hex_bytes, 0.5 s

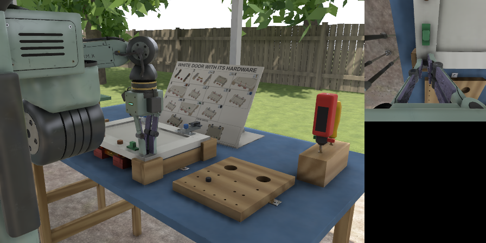R -95 273 772, 0 100 0, 70 0 71, 11. Base. Camera 360, 0 26 97, 100 0 0

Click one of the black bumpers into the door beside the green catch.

802804885800800800FF5800800800
